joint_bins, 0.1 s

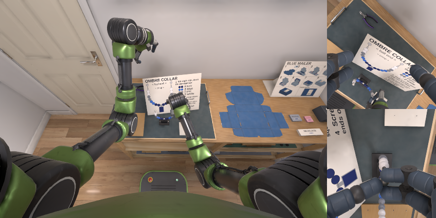R joints -22 6 100 -11 -68 -164, 538 -58 988, 0 0 -100, -99 -11 0, 0, tips 0 -8 128, 12 7 130, -12 5 129. L joints -11 37 113 20 -97 141, 665 96 1328, 41 8 -91, 56 -81 18, 72, tips 0 45 145, 12 -43 147, -12 -44 146. Torso joints 780. Base. Camera 101 0 1769, 50 1 -87, 1 -100 0

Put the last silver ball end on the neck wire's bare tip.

128 128 128 128 128 128 22 128 125 128 128 131 128 128 131 128 128 128 128 128 128 128 145 128 128 128 128 128 128 128 128 128 128 128 128 128
